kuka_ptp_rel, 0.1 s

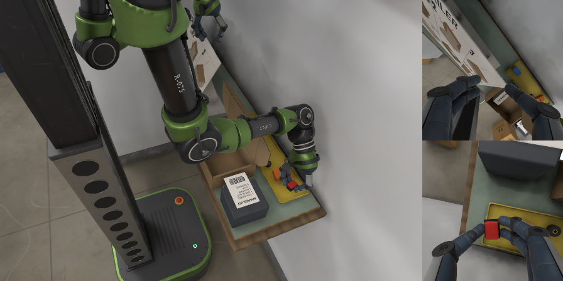R joints -7 3 76 -46 -83 -95, 451 -268 95, -14 -13 -98, -28 96 -8, 20, tips 0 -20 145, 12 18 147, -12 17 147. L joints 19 -22 143 38 -93 126, 359 238 355, 14 0 -99, 70 -71 10, 39, tips 0 28 145, 12 -28 146, -12 -28 146. Torso joints 841. Base. Camera 16 -600 885, 25 58 -77, 93 -37 2

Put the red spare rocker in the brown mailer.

R: PTP_REL {A1 0.48, A2 -1.45, A3 2.31, A4 0.34, A5 0.71, A6 -1.13}
R: GRIP(5.4)
L: GRIP(39.3)
